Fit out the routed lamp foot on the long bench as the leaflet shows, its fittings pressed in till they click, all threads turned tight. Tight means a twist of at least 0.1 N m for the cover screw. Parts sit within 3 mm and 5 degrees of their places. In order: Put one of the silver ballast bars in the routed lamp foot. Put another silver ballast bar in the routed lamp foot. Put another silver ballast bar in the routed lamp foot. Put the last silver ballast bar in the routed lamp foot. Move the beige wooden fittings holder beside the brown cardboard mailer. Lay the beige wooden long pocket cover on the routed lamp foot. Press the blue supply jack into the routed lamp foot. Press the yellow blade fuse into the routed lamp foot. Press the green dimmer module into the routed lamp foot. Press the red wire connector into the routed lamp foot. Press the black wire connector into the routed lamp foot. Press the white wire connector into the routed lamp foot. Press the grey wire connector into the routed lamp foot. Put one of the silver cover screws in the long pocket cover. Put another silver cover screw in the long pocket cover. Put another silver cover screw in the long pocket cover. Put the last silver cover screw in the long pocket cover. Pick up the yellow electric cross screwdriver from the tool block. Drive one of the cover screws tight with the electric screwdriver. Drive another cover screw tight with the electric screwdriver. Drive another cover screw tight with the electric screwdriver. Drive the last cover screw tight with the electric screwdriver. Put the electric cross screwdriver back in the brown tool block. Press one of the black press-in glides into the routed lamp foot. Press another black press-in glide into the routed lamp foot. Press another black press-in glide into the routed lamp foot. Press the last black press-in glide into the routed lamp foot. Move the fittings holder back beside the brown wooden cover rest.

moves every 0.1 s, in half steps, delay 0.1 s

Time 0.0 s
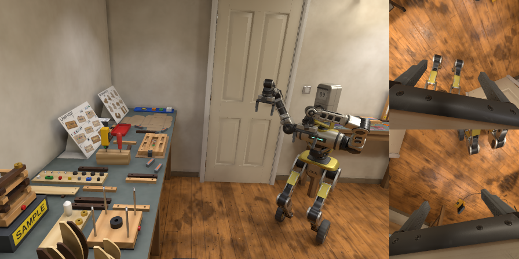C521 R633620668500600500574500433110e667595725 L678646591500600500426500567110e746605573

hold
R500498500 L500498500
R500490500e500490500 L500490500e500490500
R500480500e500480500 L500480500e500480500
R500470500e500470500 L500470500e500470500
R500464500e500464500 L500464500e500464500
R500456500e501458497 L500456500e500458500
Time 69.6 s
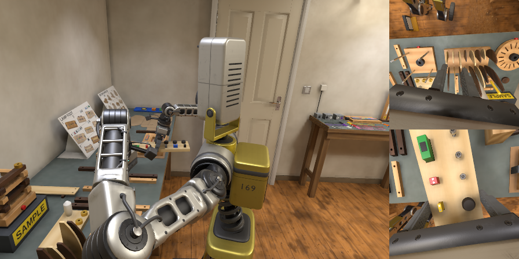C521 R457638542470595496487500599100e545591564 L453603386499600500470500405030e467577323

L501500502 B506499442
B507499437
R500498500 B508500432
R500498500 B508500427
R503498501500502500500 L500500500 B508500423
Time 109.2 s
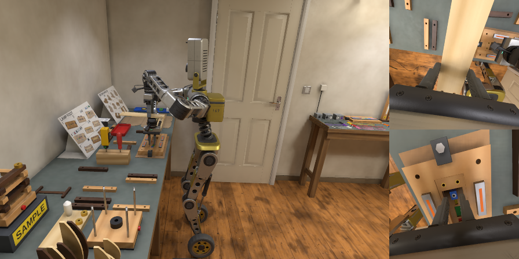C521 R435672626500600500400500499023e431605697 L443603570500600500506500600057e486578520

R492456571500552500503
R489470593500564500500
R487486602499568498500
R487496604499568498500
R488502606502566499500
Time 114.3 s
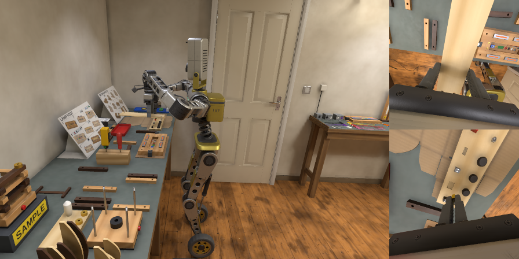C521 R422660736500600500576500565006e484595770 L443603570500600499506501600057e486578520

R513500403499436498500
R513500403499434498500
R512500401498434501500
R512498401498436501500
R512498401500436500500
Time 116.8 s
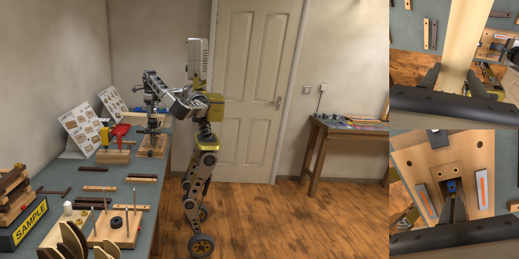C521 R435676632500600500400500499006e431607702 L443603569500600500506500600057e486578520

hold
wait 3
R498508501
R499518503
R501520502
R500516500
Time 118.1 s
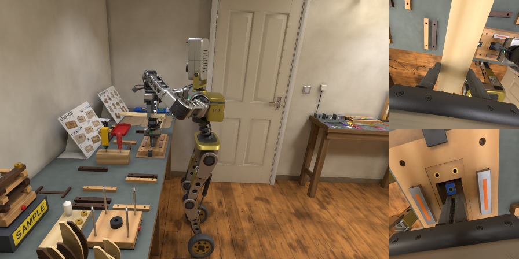C521 R435680632500600500400500499006e432609702 L443603570500600499506501600057e486578520

hold
hold
R501514502
R500502500499500498510
R500500500500500500508
R500494500500500500500
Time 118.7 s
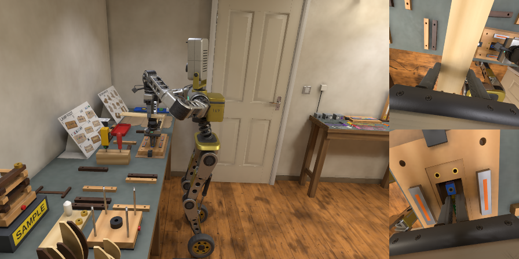C521 R435681632500600500400500499015e432609702 L443603569500600500506500600057e486578520

R501474502
R500452500
R499428498
R499416506500500500506
R497422537
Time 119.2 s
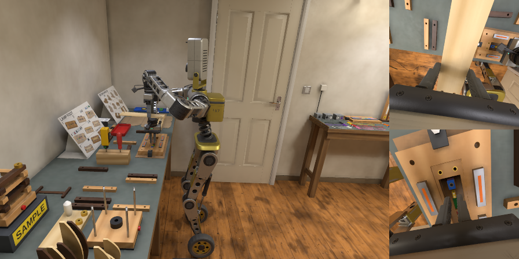C521 R435668632500600500400500499014e431602704 L443603569500600500506500600057e486578520

R493440570500500500507
R491462592
R490480602502500499506
R488488606
R489492608
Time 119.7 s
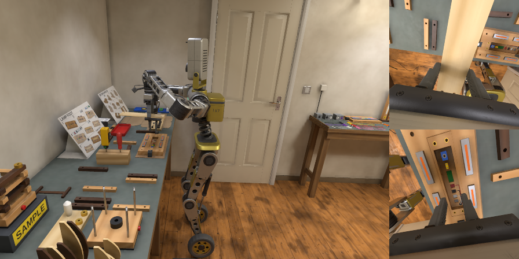C521 R433656654500600500400500499031e436596728 L443603570500600500506500600057e486578520

R489494608
R490494607
R490494607e568486588
R489494608
R488494606
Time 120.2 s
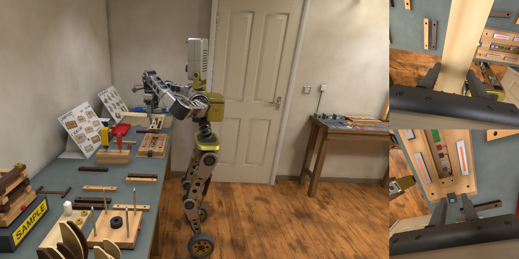C521 R430655680500600500400500499031e450594749 L443603570500600500506500600057e486578520

R488494606
R488494606500500500500
R489492608
R490492607
R489494608
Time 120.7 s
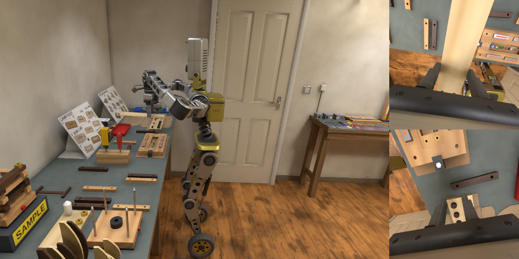C521 R426652712500600499400500499031e476593767 L443603570500600500506500600057e486578520

R488494606
R488494606
R489494608
R490494607
R489494605
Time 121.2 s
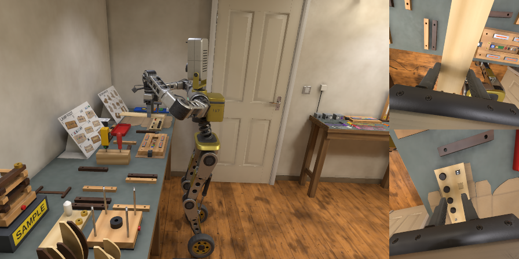C521 R423651741500600499400500499031e490593771 L443603569500600500506500600057e486578520

R488492606
R488492606
R489494608
R489496608
R489498605
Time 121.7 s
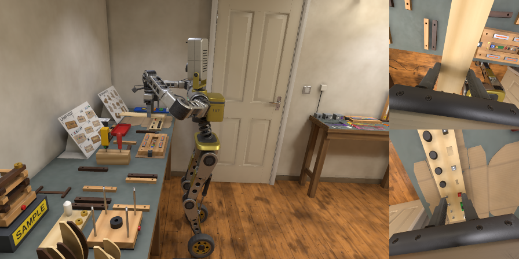C521 R420649770500600499400500499031e492593772 L443603569500600500506500600057e486578520

R489502605
R489508601
R490520576503498501500
R492528547
R495520522
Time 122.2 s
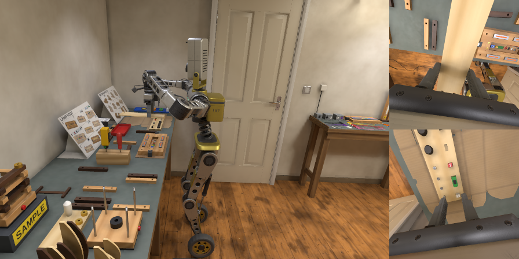C521 R418652794500600500400500498031e485594770 L443603570500600500506500600057e486578520

R499508506
hold
R500500500
R499504498
R498522489
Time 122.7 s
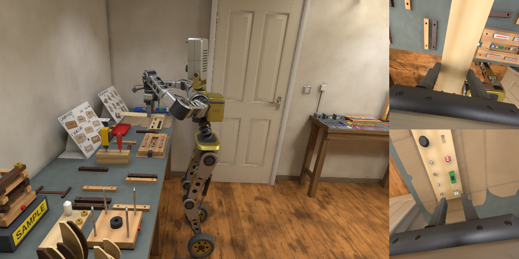C521 R417653796500600500400500498031e485594770 L443603569500600500506500600057e486578520

R501544478
R501564471
R499572472
R498558482
R500536493
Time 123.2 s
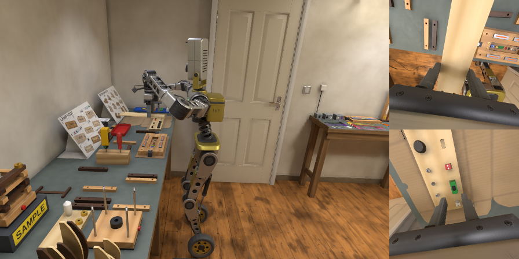C521 R417668790500600501400500498031e485597770 L443603570500600500506500600057e486578520

R500516500
hold
R500500500
hold
R500502500
R498514501
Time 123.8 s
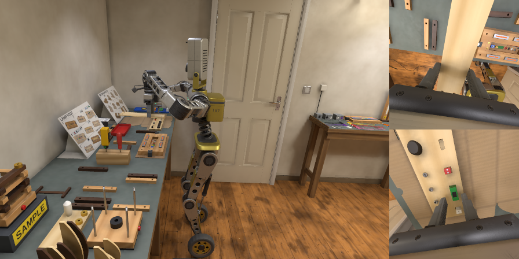C521 R417671790500600500400500498031e484597770 L443603569500600500506500600057e486578520

R497528499
R499536498
R502534499
R500524500
R500512500
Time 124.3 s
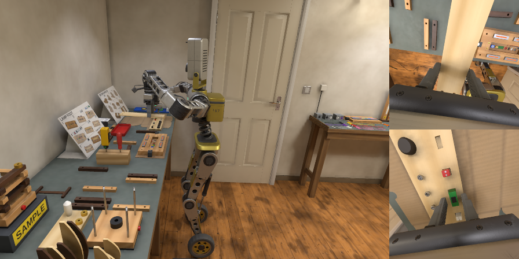C521 R417678790500600500400500498031e482599769 L443603570500600500506500600057e486578520

R500504500
hold
R500500500500500500476
R500500500
hold
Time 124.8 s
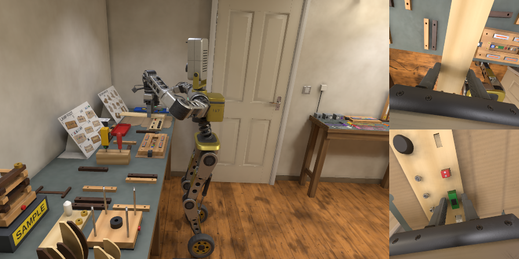C521 R417679790500600500400500498016e482599769 L443603569500600500506500600057e486578520

hold
R500496500
R500476500
R500454500
R500442500
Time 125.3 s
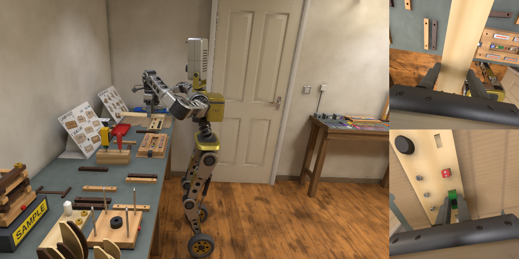C521 R417677790500600500400500498015e482599769 L443603570500600499506500600057e486578520

R501438494
R505442466
R508450432
R510468409
R510484402
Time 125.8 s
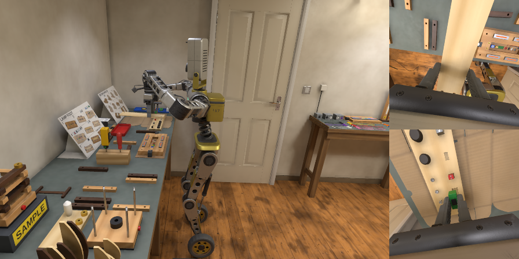C521 R418661780500600501400500498015e490595772 L443603570500600499506501600057e486578520

R513494398
R512498397
R512500397
R511500395
R512500397
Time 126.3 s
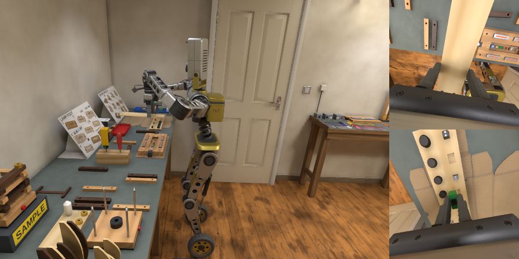C521 R421660755500600501400500498015e491595772 L443603569500600499506501600057e486578520

R512500397
R512500397
R512500397e456502489
R513500398e448498485
R511498399e443502479
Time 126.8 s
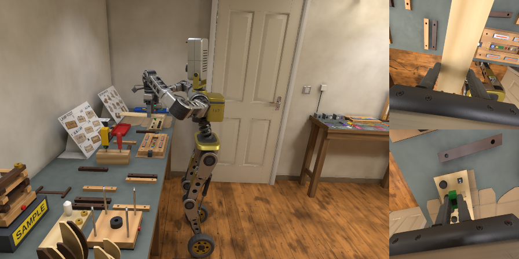C521 R425660727500600501400500498015e482596769 L443603570500600499506501600057e486578520

R510498398e437512473
R512498397497502499500e431512465
R512500397
R512500397
R512500397500500500500
